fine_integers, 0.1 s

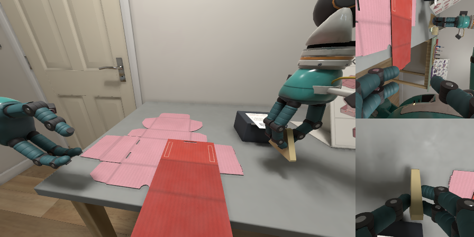R 498 -63 893, 2 1 -100, -51 86 0, 7, tips 0 -12 145, 12 13 146, -12 11 147. L 245 301 919, 31 -90 -31, 10 -29 95, 40, tips 0 29 145, 12 -28 147, -12 -29 146. Base. Head 28 25. Camera 188 44 1048, 80 43 -42, 48 -88 0
49797,-6307,89349,-8341,30106,51,679,0,-1190,14496,1152,1339,14620,-1151,1060,14682,24524,30114,91909,18652,3077,2300,4009,0,2889,14528,1151,-2804,14671,-1152,-2855,14641,0,0,0,4959,4375

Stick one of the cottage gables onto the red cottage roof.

48744,-1647,89249,-7835,30329,16,0,0,243,13823,1151,436,14252,-1152,-282,14129,24519,30126,91892,18652,3078,2297,4052,0,2893,14491,1152,-2769,14596,-1151,-2829,14639,9,21,2,4955,4375
